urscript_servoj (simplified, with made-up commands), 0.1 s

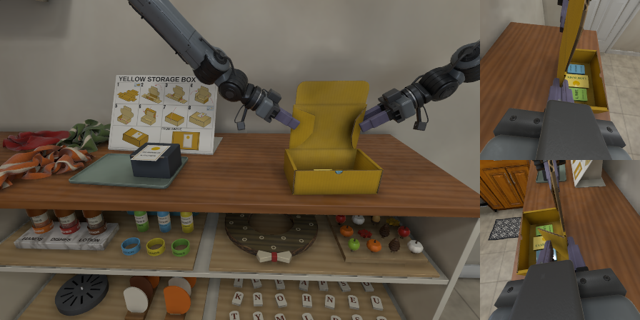R joints 52 57 -116 106 -1 14 27, 293 -107 164, 5 84 -54, 99 1 11, 30. L joints 52 55 -117 106 2 12 28, 296 91 164, 8 -85 -53, -99 -2 -12, 4. Torso joints 698. Base. Camera -456 219 383, 91 4 -41, 4 -100 -1
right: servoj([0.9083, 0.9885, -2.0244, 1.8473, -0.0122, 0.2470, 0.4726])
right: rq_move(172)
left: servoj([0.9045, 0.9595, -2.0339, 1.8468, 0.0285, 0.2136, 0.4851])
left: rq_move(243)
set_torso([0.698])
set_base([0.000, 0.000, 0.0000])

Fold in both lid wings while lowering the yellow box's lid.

right: servoj([0.8900, 0.9244, -2.0052, 1.8561, -0.0128, 0.1904, 0.4896])
right: rq_move(174)
left: servoj([0.8999, 0.9464, -2.0311, 1.8482, 0.0327, 0.1988, 0.4887])
left: rq_move(255)
set_base([0.000, 0.000, 0.0005])
